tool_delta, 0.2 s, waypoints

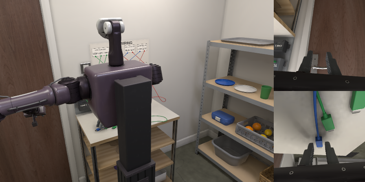R -293 762 1247, -37 85 -38, 71 -1 -71, 26. L -634 582 1097, -22 65 73, -96 1 -29, 31. Base. Camera 792, -1 36 93, 100 2 0

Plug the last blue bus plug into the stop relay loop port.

R503501514501499499500 L500499500500500500500 B500500500
